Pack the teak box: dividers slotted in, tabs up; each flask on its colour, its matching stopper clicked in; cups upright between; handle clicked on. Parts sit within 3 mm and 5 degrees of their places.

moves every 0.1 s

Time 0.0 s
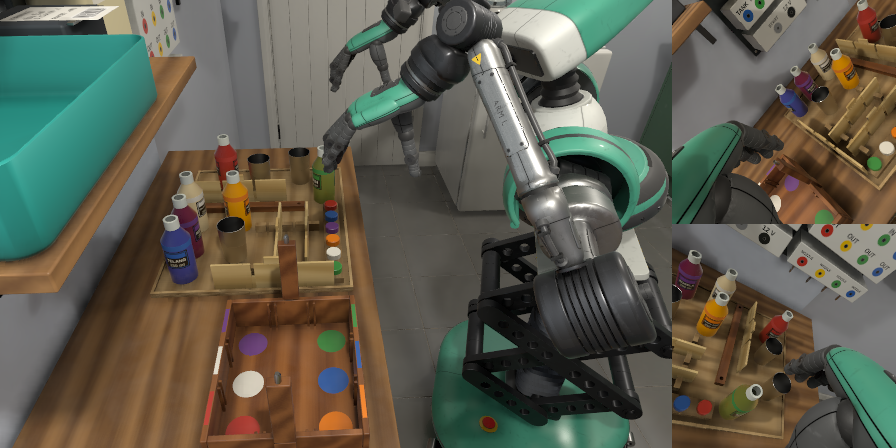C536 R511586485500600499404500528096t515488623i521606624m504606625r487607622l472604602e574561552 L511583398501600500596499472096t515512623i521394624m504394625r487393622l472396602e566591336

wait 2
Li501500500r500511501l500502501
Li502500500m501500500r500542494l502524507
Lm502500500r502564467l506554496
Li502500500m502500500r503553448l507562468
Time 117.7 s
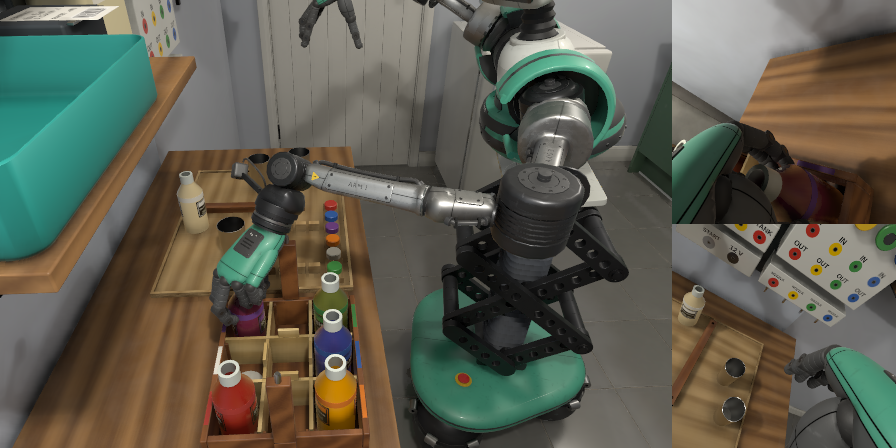C536 R495569509500600499401500516096t515488623i521606624m504606625r487607622l472604602e550550581 L463635379501600500566499575046t516484624i524423626m506423625r490457556l478459551e560584370

Lt500501500i500499500m500499500r500501500
Lt499501500i501499500r500501500
Lt499501500i500498500m500498500
Lt500501500i500498500m500498500
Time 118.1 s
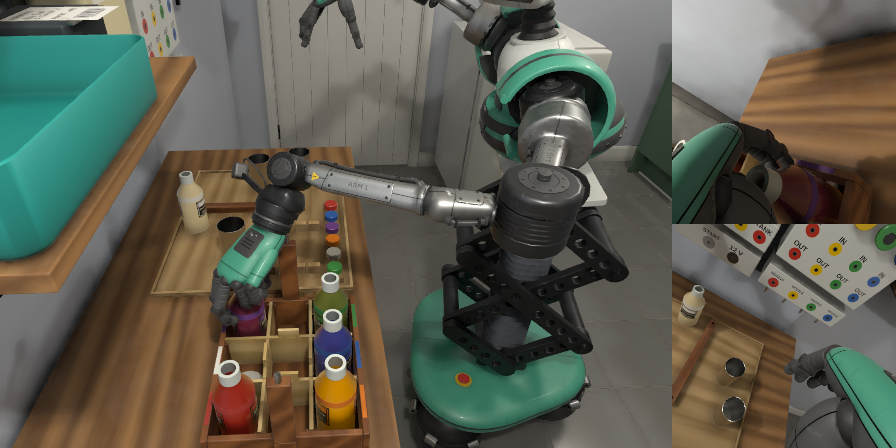C536 R495569509500600499401500516096t515488623i521606624m504606625r487607622l472604602e550550581 L463635379502600500566499575051t515487624i524421625m507421625r490458556l478459551e560584370

Lt500505500i500495500m500494500r500500501l500501501
Lt500507500i500493500m500493500r500502503l501502503
Lt500505500m500495500r500501506l501502505
Lt500502500i499497500r500501504
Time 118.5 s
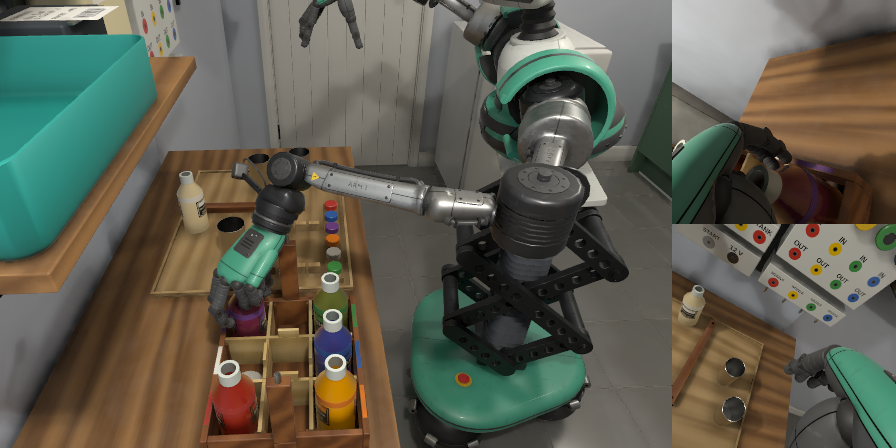C536 R495569509500600499401500516096t515488623i521606624m504606625r487607622l472604602e550550581 L463635379502600500566499575064t515493624i524414625m507414625r490460560l479461554e560584370

Lr500500503
Lr500500502l500500503
Lt500499500r500500502l500500504
Lr500500502l500500503
Lr500500502
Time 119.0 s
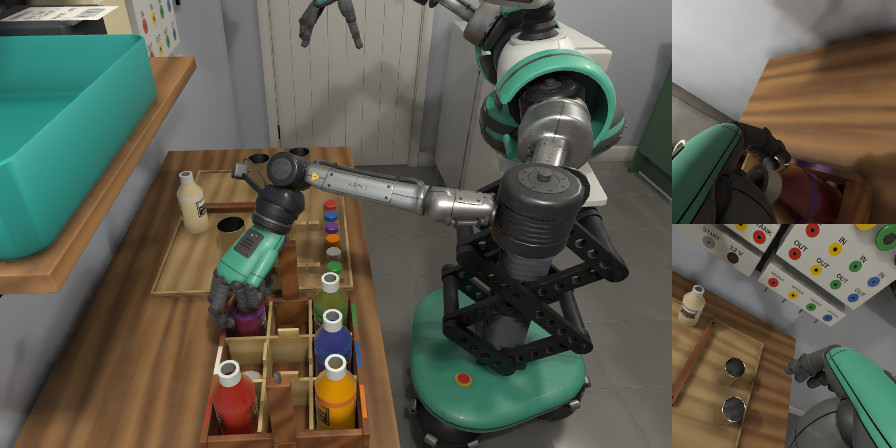C536 R495569509500600499401500516096t515488623i521606624m504606625r487607622l472604602e550550581 L463635379502600500566499575063t515492624i524414625m507414625r490460564l478461559e560584370

L500498500r500500502
L500488500r500500502
L500477500
L501471500
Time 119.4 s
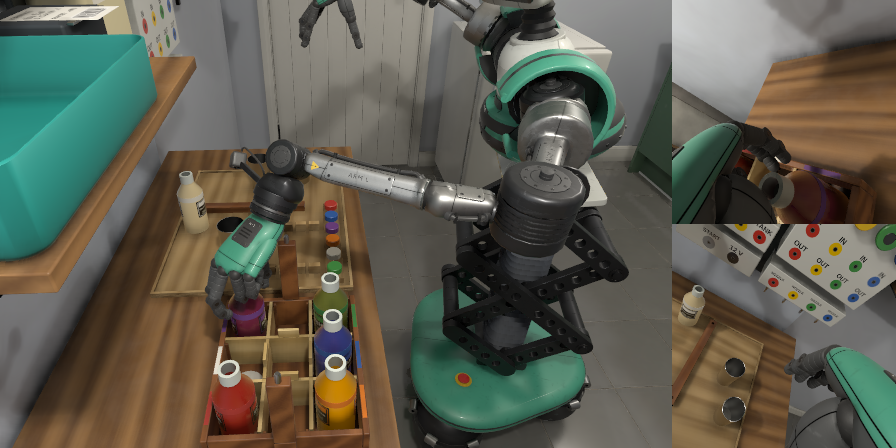C536 R495569509500600499401500516096t515488623i521606624m504606625r487607622l472604602e550550581 L463628379502600500566499575063t515492624i524414625m507414625r490460566l478461559e560584370

L501471500
L500476501
L498482503
L494486509
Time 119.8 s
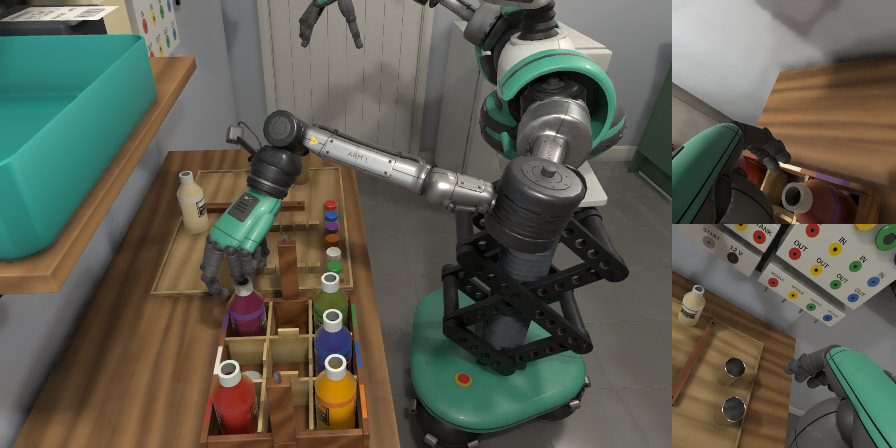C536 R495569509500600499401500516096t515488623i521606624m504606625r487607622l472604602e550550581 L462620380502600500566499575063t515492624i524414625m507414625r490460566l478461559e559582371

L490487517501500501500
L485487527502500502500e480497511
L481488534502500502500
L478493541502500503500
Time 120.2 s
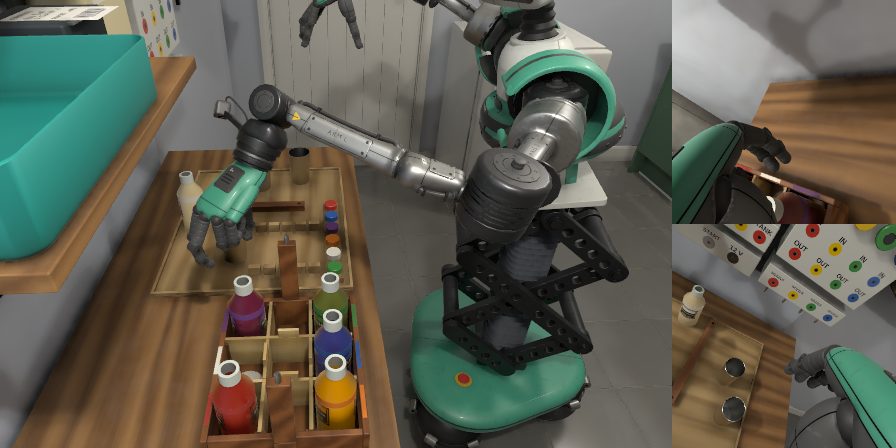C536 R495569509500600499401500516096t515488623i521606624m504606625r487607622l472604602e550550581 L455614392499600502566499575063t515492624i523414625m507414625r490460566l478461559e551582375

L478500546503500504500
L480506548503500504500
L483510549503501504500
L483507550504501504500
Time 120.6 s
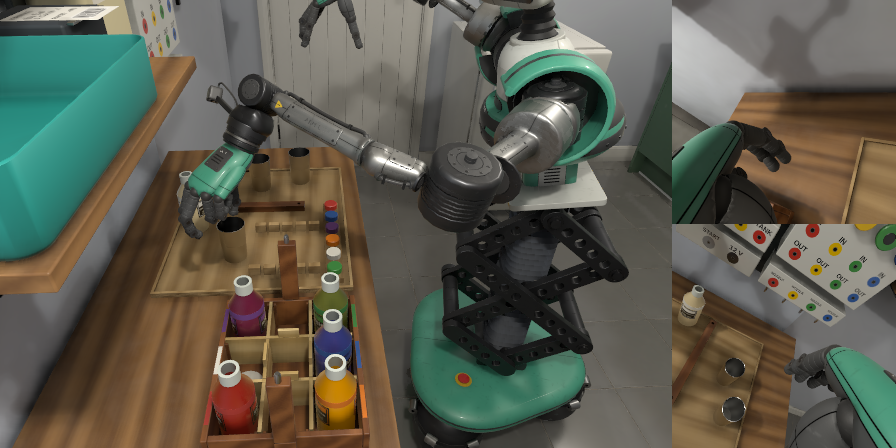C536 R495569509500600499401500516096t515488623i521606624m504606625r487607622l472604602e550550581 L446616410494600506566500575063t515492624i524414625m507414625r490460566l478461559e539584384

L482502550504500504500
L480501549504500504500e477500529
L478501549504500505500e477499532
L477500548504500505500e478500535
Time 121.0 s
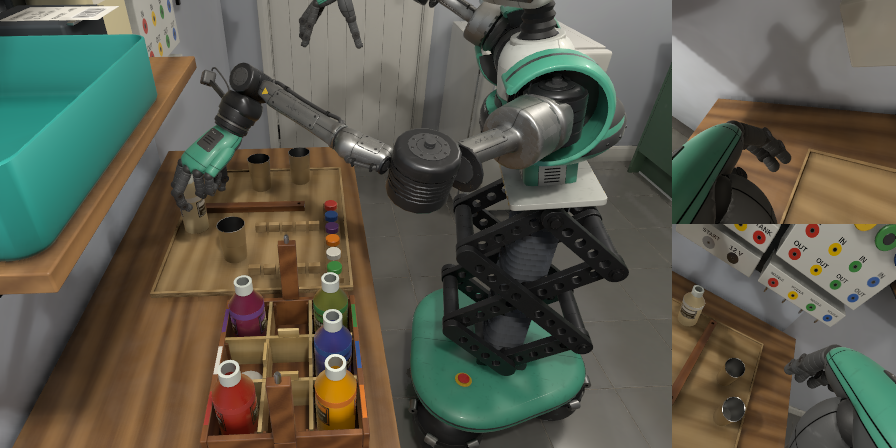C536 R495569509500600499401500516096t515488623i521606624m504606625r487607622l472604602e550550581 L435617434487598512567499575063t515492624i523414625m507414625r490460566l478461559e529585396

L476502548503500504500t500502500i500498500m500498500e479501539
L476502547503500503500e481499542
L477503546503500503500
L479501541
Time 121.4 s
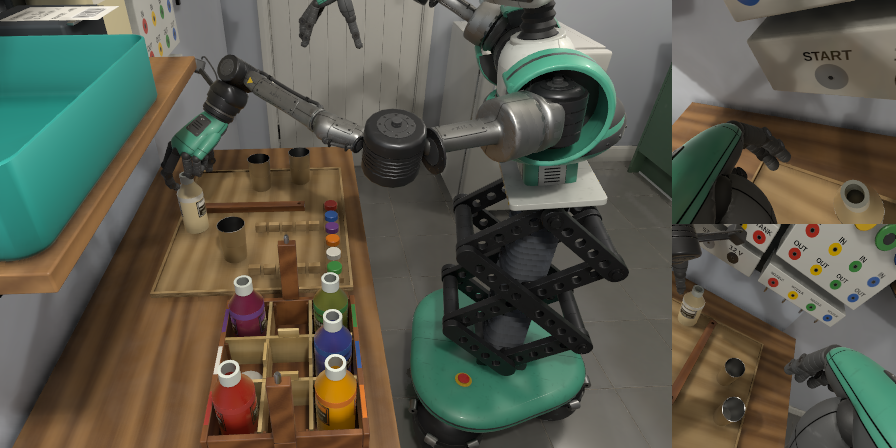C536 R495569509500600499401500516096t515488623i521606624m504606625r487607622l472604602e550550581 L424618454483597516567499574066t515494624i524412626m507412625r490460566l478461559e520585414

L482502535
L486502526
L490502518500500501500
L495501509
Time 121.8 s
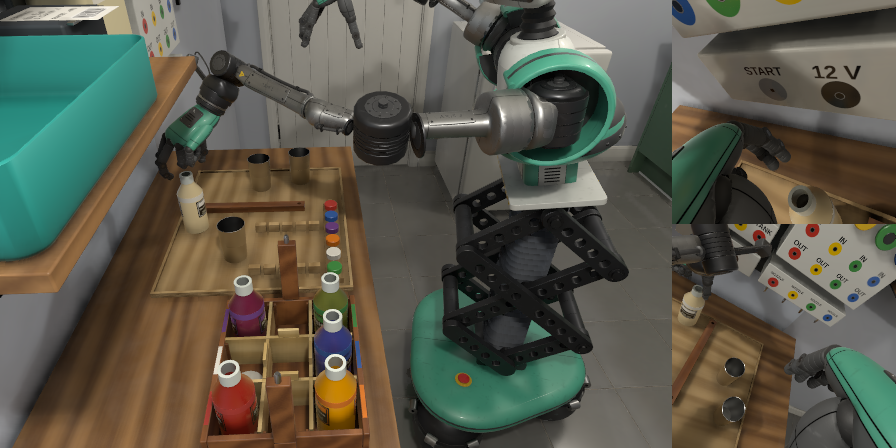C536 R495569509500600499401500516096t515488623i521606624m504606625r487607622l472604602e550550581 L419619465483597516567500574066t515494624i524412626m507412625r490460566l478461559e517583430

L499500503
hold
hold
L500506500t500497500i500502500m500503500
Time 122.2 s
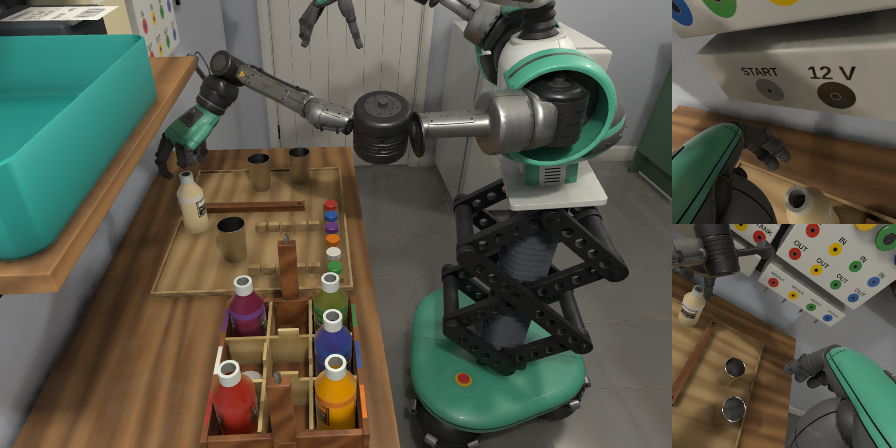C536 R495569509500600499401500516096t515488623i521606624m504606625r487607622l472604602e550550581 L418619465482597516567500574066t515494624i524412626m507412625r490460566l478461559e517583430

L500514500500500501500i500501500m500502500
L500522500t500488500i500505500m500506500r500500498l501500499
L500526500t500499500i501500500m500501500r499500500l500500501
L500526500t500490500i500505500m500505500r500500499l500500499
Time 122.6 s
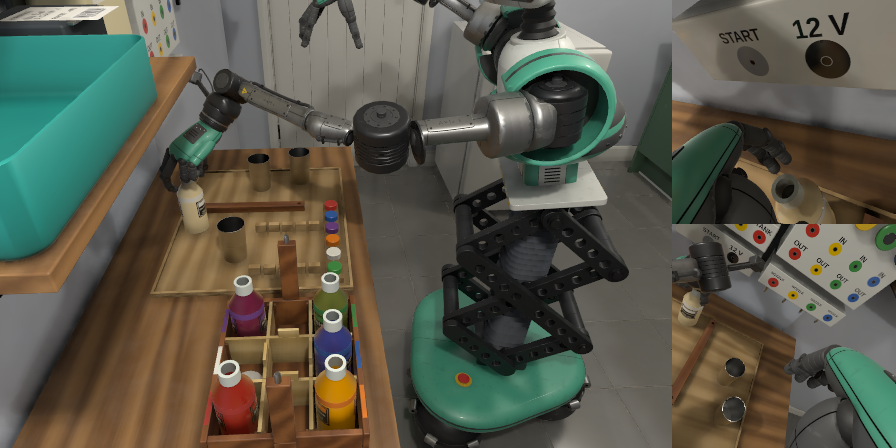C536 R495569509500600499401500516096t515488623i521606624m504606625r487607622l472604602e550550581 L418629465481597516567500574056t515487625i524415626m507417625r490460565l479461559e517588430

L501524500t500499500i500502500m500502500r500500501l500500501
L501519499t500497500i500505500m500505500
L500514499t500497500i500505500m500505500
L500508499t500501500m500505500
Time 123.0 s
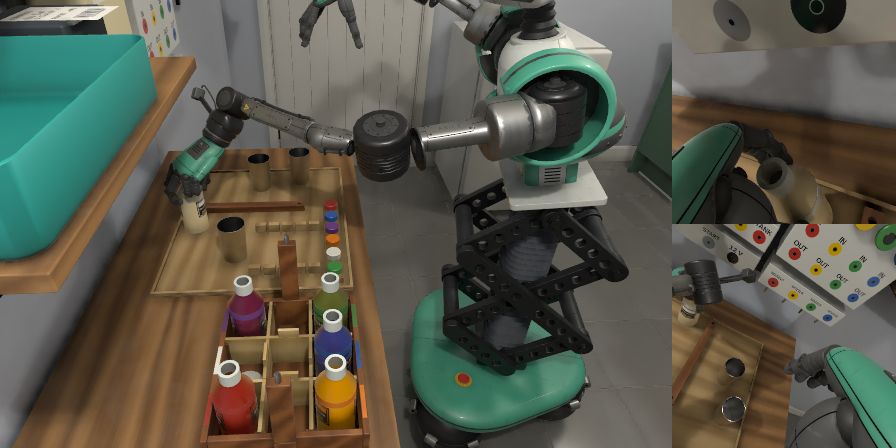C536 R495569509500600499401500516096t515488623i521606624m504606625r487607622l472604602e550550581 L418637465481597516567500574050t515485625i524420626m507421625r490460566l479461560e517592430

Li500505500m500499500
Lt500491499m500504499r500500499l500500499
Lt501480497i499507499m499508498r500500497l500500497
Lt502471494i498511498m499513497l501500497
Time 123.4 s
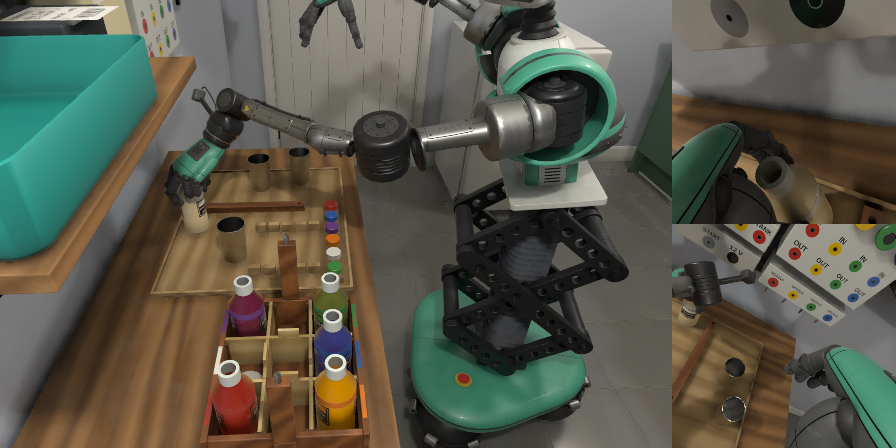C536 R495569509500600499401500516096t515488623i521606624m504606625r487607622l472604602e550550581 L418637465481597516567500574047t515484624i524421626m506422625r490460564l478461558e517592430

L500500500t502473494r500500497
Lt502473494i499514498m500513497r500500497l501499497e500496498
hold
Lt501474494r500500497
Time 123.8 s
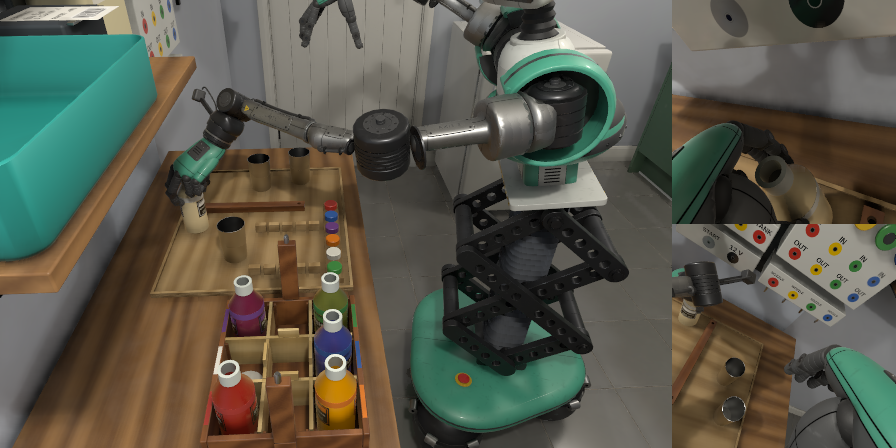C536 R495569509500600499401500516096t515488623i521606624m504606625r487607622l472604602e550550581 L418637465481597516567501574046t515483624i524422625m506423625r490460561l479460555e517591430

L500498499r500500497l500500498
L502490497
L504480493
L508469486r500499498l500499498
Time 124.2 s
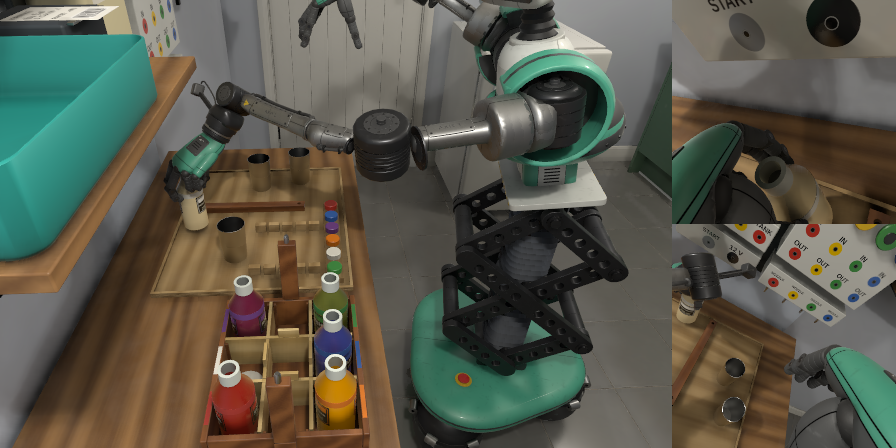C536 R495569509500600499401500516096t515488623i521606624m504606625r487607622l472604602e550550581 L419634464481597516567500575046t515483624i524422625m506423625r490460558l479460553e517590427

L513464479
L517461472
L520460467r499499499l500499499
L523462463
